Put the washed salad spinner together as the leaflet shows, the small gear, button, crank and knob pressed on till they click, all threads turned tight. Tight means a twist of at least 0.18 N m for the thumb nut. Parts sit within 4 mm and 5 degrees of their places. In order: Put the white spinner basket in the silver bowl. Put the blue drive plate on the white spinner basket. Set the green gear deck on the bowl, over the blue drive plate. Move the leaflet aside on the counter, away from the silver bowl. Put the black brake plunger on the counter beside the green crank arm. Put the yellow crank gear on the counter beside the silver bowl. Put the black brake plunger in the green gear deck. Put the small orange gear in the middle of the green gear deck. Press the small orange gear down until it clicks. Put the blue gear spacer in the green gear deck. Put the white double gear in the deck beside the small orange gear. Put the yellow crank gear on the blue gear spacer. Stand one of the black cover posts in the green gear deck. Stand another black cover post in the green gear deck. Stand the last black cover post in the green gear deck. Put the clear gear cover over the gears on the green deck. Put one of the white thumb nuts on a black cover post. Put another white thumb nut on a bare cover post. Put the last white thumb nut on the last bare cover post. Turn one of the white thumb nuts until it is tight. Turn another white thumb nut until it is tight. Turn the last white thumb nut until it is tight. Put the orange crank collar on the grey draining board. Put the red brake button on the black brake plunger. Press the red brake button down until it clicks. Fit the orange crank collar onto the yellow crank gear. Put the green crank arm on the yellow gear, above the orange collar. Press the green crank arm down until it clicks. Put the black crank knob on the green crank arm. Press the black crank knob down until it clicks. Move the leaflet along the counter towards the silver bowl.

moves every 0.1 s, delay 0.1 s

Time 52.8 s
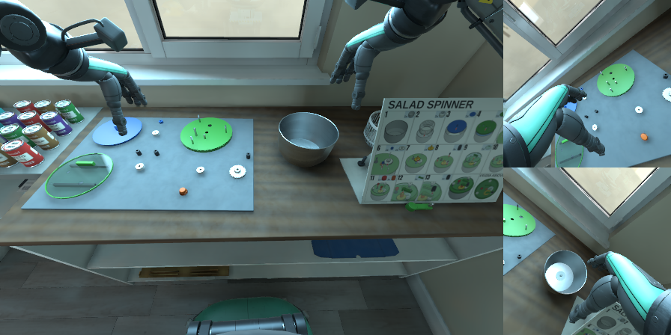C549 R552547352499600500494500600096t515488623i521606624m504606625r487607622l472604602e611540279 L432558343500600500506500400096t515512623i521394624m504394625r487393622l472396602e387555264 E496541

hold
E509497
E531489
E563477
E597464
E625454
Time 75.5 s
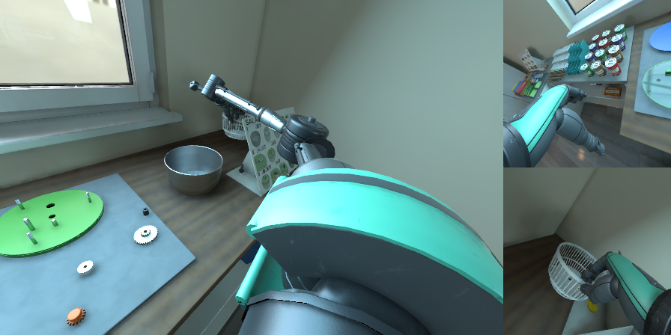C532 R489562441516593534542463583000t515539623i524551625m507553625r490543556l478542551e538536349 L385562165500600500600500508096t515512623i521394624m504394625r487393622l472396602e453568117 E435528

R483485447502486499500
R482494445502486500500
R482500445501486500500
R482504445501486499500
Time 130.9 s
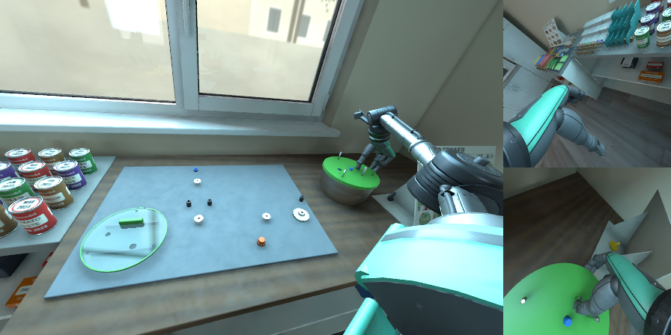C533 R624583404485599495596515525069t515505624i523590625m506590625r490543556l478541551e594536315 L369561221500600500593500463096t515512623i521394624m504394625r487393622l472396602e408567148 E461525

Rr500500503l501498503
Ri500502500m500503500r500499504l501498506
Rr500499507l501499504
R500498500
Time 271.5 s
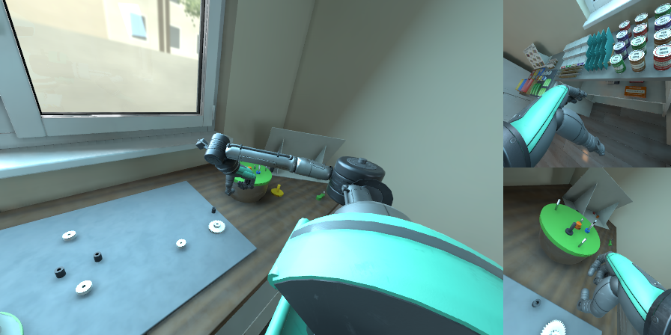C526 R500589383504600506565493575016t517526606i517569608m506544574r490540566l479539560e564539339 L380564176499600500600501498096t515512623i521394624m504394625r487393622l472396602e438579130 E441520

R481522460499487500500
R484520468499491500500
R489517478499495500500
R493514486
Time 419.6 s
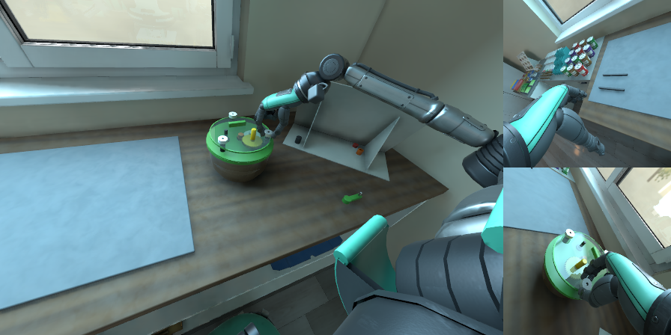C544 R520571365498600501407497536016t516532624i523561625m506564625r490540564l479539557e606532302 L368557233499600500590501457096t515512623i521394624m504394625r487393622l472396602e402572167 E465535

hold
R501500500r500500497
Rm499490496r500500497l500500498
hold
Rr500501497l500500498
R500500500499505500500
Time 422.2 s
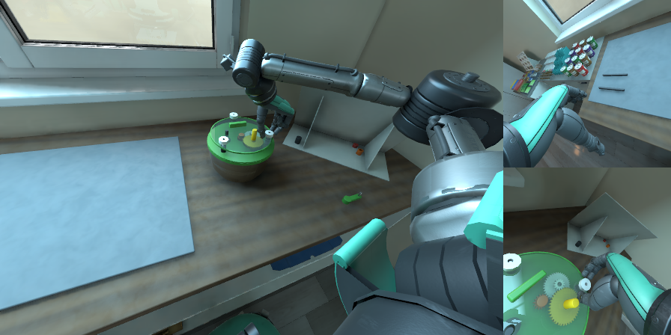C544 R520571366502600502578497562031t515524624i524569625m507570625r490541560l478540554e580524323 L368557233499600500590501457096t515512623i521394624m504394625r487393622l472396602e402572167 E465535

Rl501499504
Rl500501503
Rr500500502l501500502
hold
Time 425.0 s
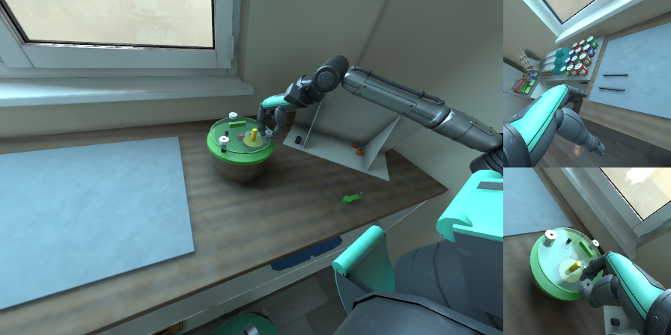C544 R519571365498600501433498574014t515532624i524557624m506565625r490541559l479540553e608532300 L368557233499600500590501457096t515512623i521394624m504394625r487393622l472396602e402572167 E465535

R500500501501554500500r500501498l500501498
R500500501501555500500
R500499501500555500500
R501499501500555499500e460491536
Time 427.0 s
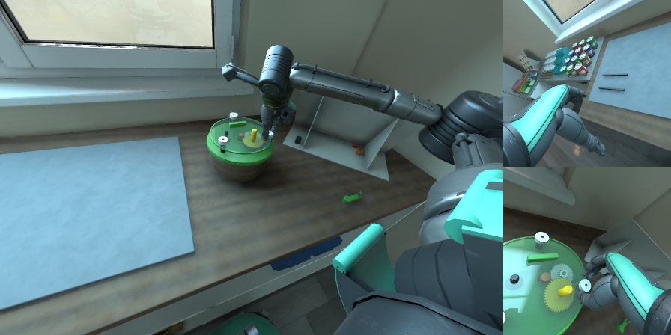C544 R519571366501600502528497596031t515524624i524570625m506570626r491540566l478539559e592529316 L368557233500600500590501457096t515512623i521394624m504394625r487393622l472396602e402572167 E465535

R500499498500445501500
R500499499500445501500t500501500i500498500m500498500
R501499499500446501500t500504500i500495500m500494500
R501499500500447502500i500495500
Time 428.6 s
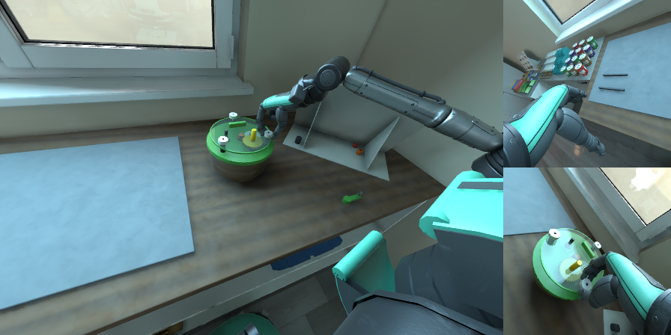C544 R519571365498600501428497569017t515530624i524560624m506563625r490540559l479539554e608532300 L368557233499600500590501457096t515512623i521394624m504394625r487393622l472396602e402572167 E465535

R499500501500552499500t501518494i499494498m500489495l500501498
R499500502501554500500
R500499502501555500500r500501499l500501499
R500499502501555499500r500501499l500501499e461496537
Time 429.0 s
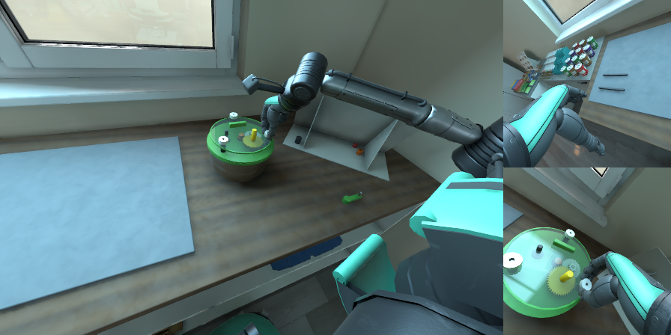C544 R519572366498600503493497600016t515530624i524560624m507563625r490541557l478540552e603531306 L368557233499600500590501457096t515512623i521394624m504394625r487393622l472396602e402572167 E465535

R500499502500555499500
R500499501500550498500t501509498i499497499m499494498
R500500500500542498500t501500500i500501500m500499500r500499501l500499501e462496524
R500499500499532499500t500499500m500501500e473487515
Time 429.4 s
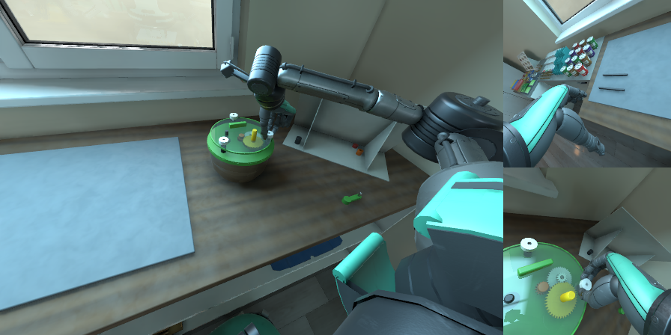C544 R519572366501600503562497578017t515530624i524560624m507564625r490542556l478541551e587531319 L368557233499600500590501457096t515512623i521394624m504394625r487393622l472396602e402572167 E465535

R500499500499519499500t500499500i500502500m500502500
Rt500498500i500502500e493491503
Rt500498500i500503500m500502499
Rt501495500i500506500m500504499r500500502l501500502
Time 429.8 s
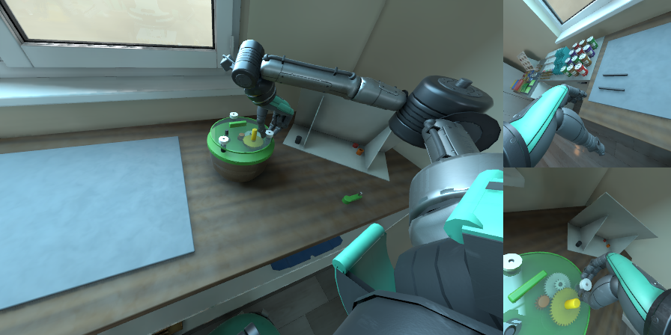C544 R519571366502600502578497562022t515528624i524562624m507566626r490540557l478540552e580526323 L368557233499600500590501457096t515512623i521394624m504394625r487393622l472396602e402572167 E465535

Rt500497500i500506501r500501505
Ri500505501r500500505l501499505
R500499500500494500500
R500498499500480500500r500500502l500499504
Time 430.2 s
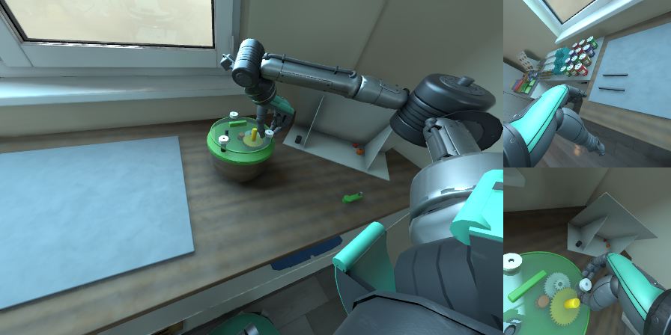C544 R519571366502600502578497563030t515524624i524569625m507570625r490541562l479540556e580526323 L368557233499600500590501457096t515512623i521394624m504394625r487393622l472396602e402572167 E465535

R500498499500466501500i500501500r500500502
R500499499500455501500l500500502
R500499499500448501500r500500502
R501500498500445500500r500500502
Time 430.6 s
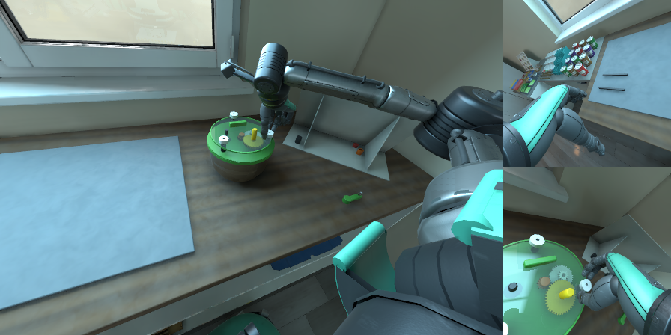C544 R519571366501600502537497593031t515524624i524570625m507570625r490540564l479539559e590528317 L368557233500600500590501457096t515512623i521394624m504394625r487393622l472396602e402572167 E465535

R501500498500445500500
R500499499500445501500
R500499499499445502500t500504500i500496500m499496500
R501499499500447502500m499491500
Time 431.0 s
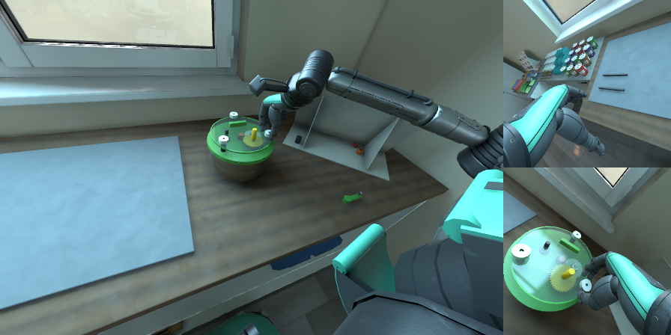C544 R519571365500600502460498592031t515524624i524570625m507570625r490540566l479539559e604531304 L368557233500600500590501457096t515512623i521394624m504394625r487393622l472396602e402572167 E465535

R502500500500449502500i500495500m500491500
R501501500500454502500t500503500i500495500m500496500
R500501501500464502500t500503500i500495500m500501500
R500500500500480501500t500501500i499500500m500499500
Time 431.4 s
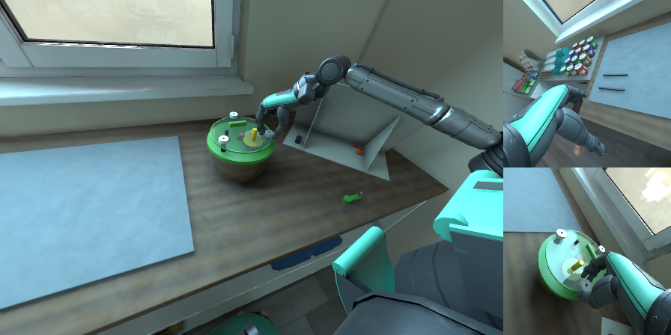C544 R519571365498600501411497546021t515527624i524564625m506563625r490540566l479539560e607532300 L368557233499600500590501457096t515512623i521394624m504394625r487393622l472396602e402572167 E465535

R500500500t500508498i499498499m500495498r500500499l500500499
Rt500513496i499496498m500491497r500500497l501500497
hold
R500500500500504500500t499513497i500495499m500491497r500500497
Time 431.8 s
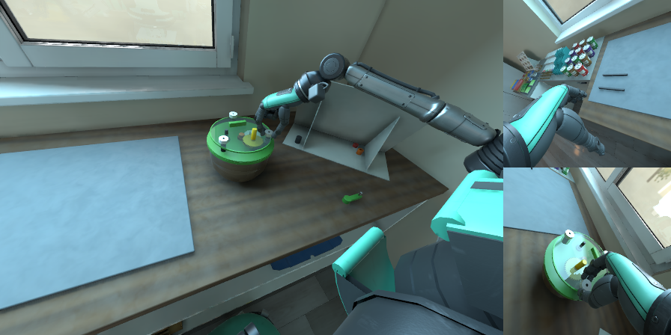C544 R519571365497600501407497536017t516530624i523561624m506563625r490540564l479539558e606532302 L368557233499600500590501457096t515512623i521394624m504394625r487393622l472396602e402572167 E465535

R500500500500518500500i500496499r500500497l501500498
R500500500500532500500t499512497i500497499l500500498
R500501500500543500500r500500497l500500498
R499501500500548500500t501514496i499497499m499489496r499500497l500500498
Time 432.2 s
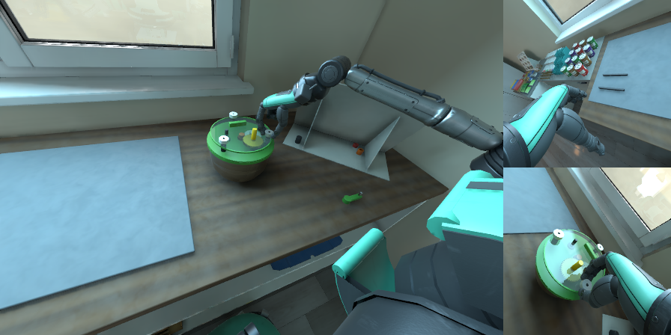C544 R519571365497600501422497562017t515530624i524560624m507564626r491540561l479539555e608532300 L368557233499600500590501457096t515512623i521394624m504394625r487393622l472396602e402572167 E465535

R499501501500552500500t502516495i499496499m499488495l500501498
R500500501500554499500t502517495i499495499m499487495r500501497l500501498
R500500501500555499500r500501498l500501498
R500500501500555499500t502517494
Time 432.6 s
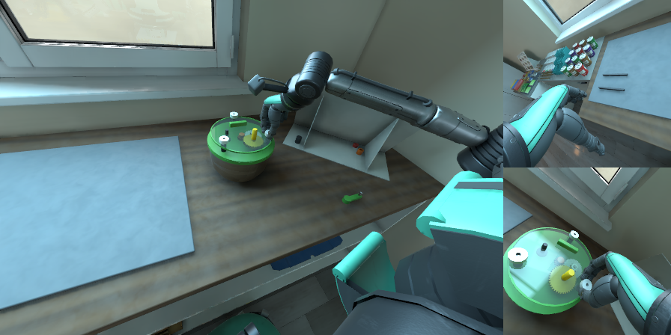C544 R519571366499600502484497599016t515531624i523560624m507564626r490541558l479540553e604531304 L368557233499600500590501457096t515512623i521394624m504394625r487393622l472396602e402572167 E465535

R500500501500555499500e458494537
R501500500500554499500t501513496i499496499m499490496r500501499l500501499
R501500500500546498500t500504499i500499500m500497499r500501500l500501500
R500500499499537498500t499500500i500501500m500501500r500500501l500500501e468493519
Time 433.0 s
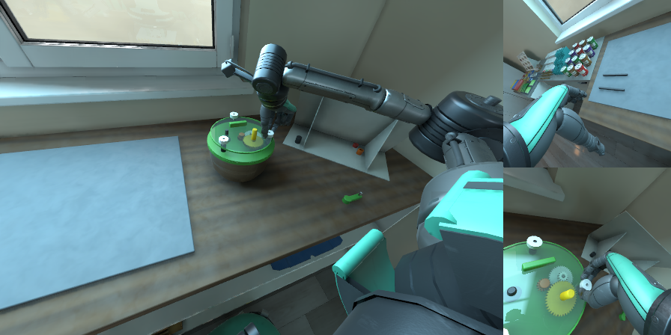C544 R519571366500600503557498582016t516530624i523560625m506563626r490541557l478541551e589530318 L368557233499600500590501457096t515512623i521394624m504394625r487393622l472396602e402572167 E465535

R500500499499525499500t499499500i500501500m500502500r500499501l500499501e478486511
R501500499500512499500t500498500i500502500m500502500
Rt501498500i500503500m500502500
Rt501495500i500507500m500505500r500500501l501500501
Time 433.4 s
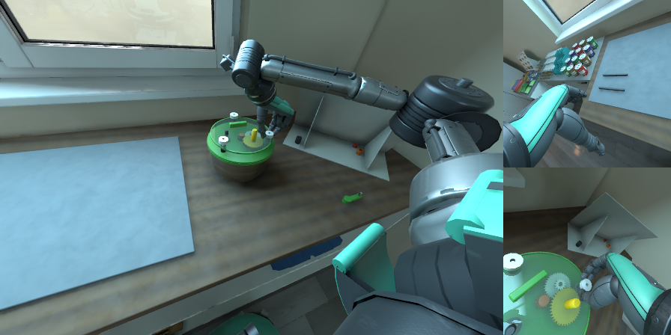C544 R519571366502600502578497562021t515528624i524562625m507566626r490541558l478540552e580526323 L368557233499600500590501457096t515512623i521394624m504394625r487393622l472396602e402572167 E465535

Rt500495500m500504499r500499503l500500503
Rt500497500i500505500r500500506
R499499500500496500500r500500505l500499502
R499498500500483501500r500499503l500500502
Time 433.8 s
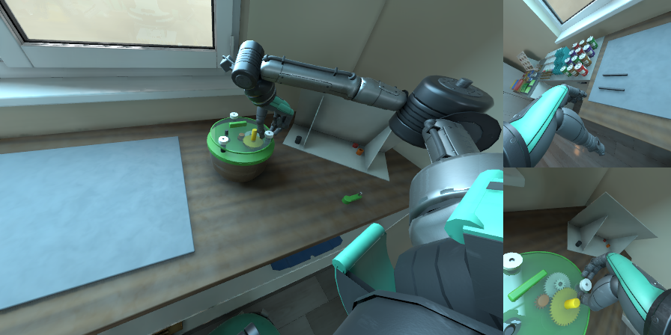C544 R519572366502600502578497563031t515524624i524568625m507570625r490540562l478540555e580526323 L368557233499600500590501457096t515512623i521394624m504394625r487393622l472396602e402572167 E465535

R500498500500469501500i500501500r500500502
R501499499500456500500r500500502l500500502
R500499499500448500500
R500499498500445501500r500500502l500500502
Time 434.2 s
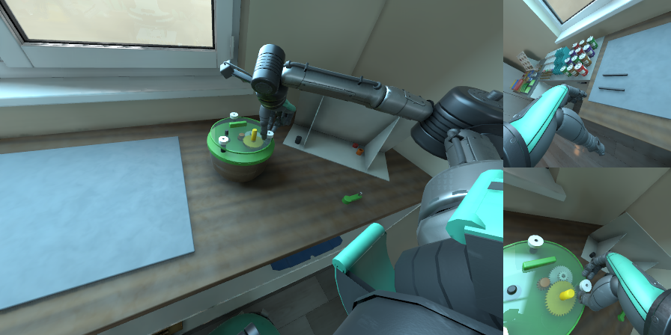C544 R519571366501600503540497592031t515524624i524569625m507570625r490540565l478540557e589528318 L368557233500600500590501457096t515512623i521394624m504394625r487393622l472396602e402572167 E465535

R500499498500445501500l501500501
R501500499500445501500l501499502
R501499499500445501500t500503500i500498500m500497500
R501499499500447501500t500508500i500493500m500492500
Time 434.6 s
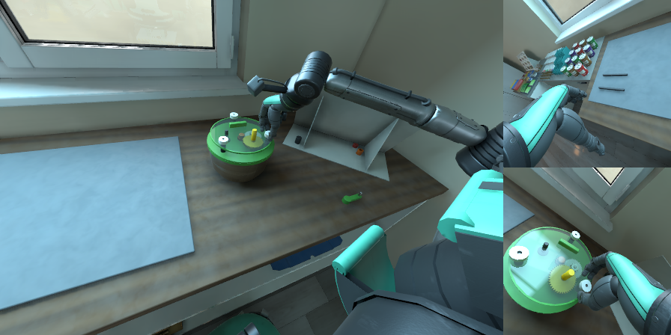C544 R519571366499600502463498593031t515524624i524570625m507570625r490540566l479539559e604531305 L368557233499600500590501457096t515512623i521394624m504394625r487393622l472396602e402572167 E465535

R501499500500449502500t500502500i500501500m500499500
R501500501500454502500i500501500m500499500
R501501501500460502500t500497500i500497500m500496500
R500500501500474501500i500497500m500496500
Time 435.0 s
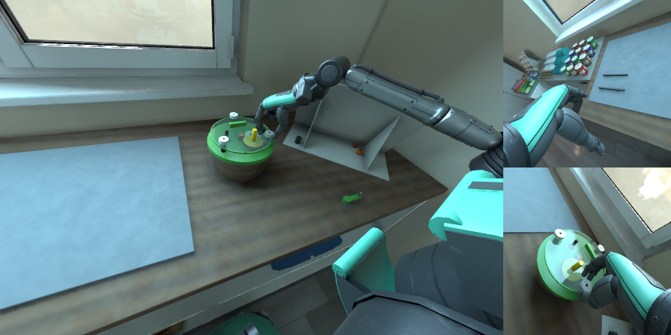C544 R519571365498600501413497548026t515527624i524568625m507567625r490540566l479539560e607532300 L368557233499600500590501457096t515512623i521394624m504394625r487393622l472396602e402572167 E465535

Ri500496500m500495500
Ri500496500m500497500
R500500499
R500500499499502500500t500503499i500501500m500499499
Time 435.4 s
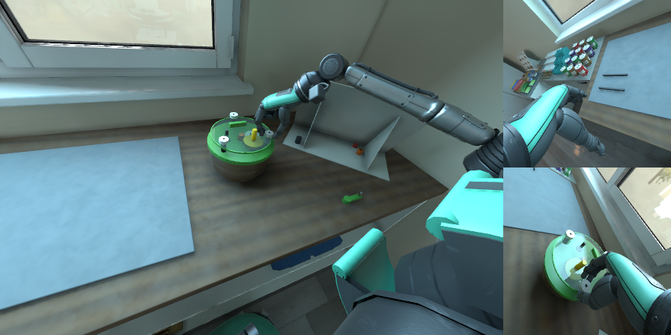C544 R519571365497600501406497534023t515525624i524563625m507563626r490540566l479539560e606532302 L368557233499600500590501457096t515512623i521394624m504394625r487393622l472396602e402572167 E465535

R500500500499514500500t500510498i499499499m499495498r500501498l500500499
R500500500500529500500t501518495i499495498m499492496r500500497l500500497
R500500499500540500500t502520495i499492498m499490496l501500497
R499500500500546500500m500489496r500500497
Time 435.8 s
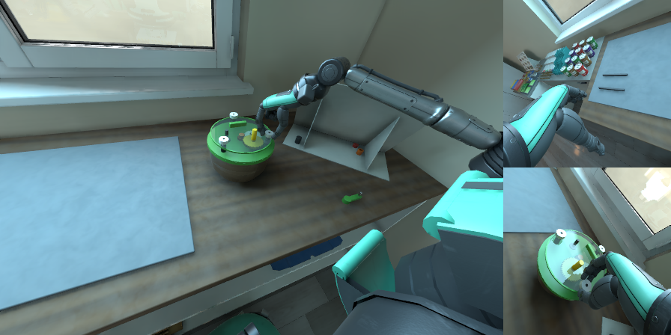C544 R519571365497600501418497558018t516529624i523560624m506563625r491540564l479539558e607532300 L368557233499600500590501457096t515512623i521394624m504394625r487393622l472396602e402572167 E465535

R498500501500551500500t501517495m500487495r500500497l501501497
R498500501501554499500i499495498
R499500501501555499500r500500497
R499500501501556499500t500517495r499500497l500500498
